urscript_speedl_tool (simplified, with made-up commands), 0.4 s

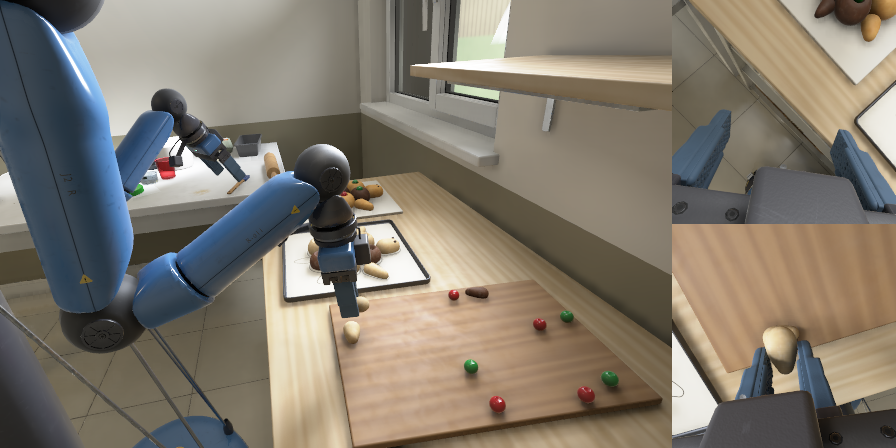R -1 371 487, 12 99 3, -5 4 -100, 26. L -310 286 972, 35 85 39, 74 0 -67, 94. Base. Camera 459, -3 43 90, 100 6 0

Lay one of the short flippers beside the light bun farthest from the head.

right: speedl(in_tool([-0.052, -0.221, 0.005, 0.09, -0.05, 0.32]), a=5)
right: rq_move(186)
left: speedl(in_tool([0.000, 0.000, 0.000, 0.00, 0.00, 0.00]), a=5)
left: rq_move(0)
set_base([0.000, 0.000, 0.000])
